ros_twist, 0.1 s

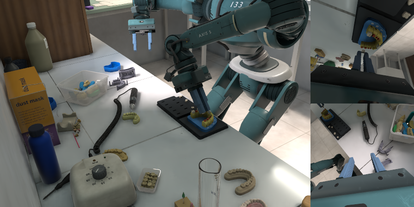R 396 -181 142, 32 54 -77, 86 -51 0, 50. L 429 268 77, -6 57 -82, -100 -10 0, 9. Base. Camera 895 838 515, -41 -77 -49, -87 50 -6

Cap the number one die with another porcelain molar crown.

right_twist: {linear: {x: 0.000, y: 0.000, z: 0.000}, angular: {x: 0.00, y: 0.00, z: 0.00}}
right_gripper: {position: 0.050}
left_twist: {linear: {x: 0.008, y: 0.045, z: -0.029}, angular: {x: 0.00, y: 0.00, z: 0.00}}
left_gripper: {position: 0.006}
cmd_vel: {linear: {x: 0.000, y: 0.000}, angular: {z: 0.00}}
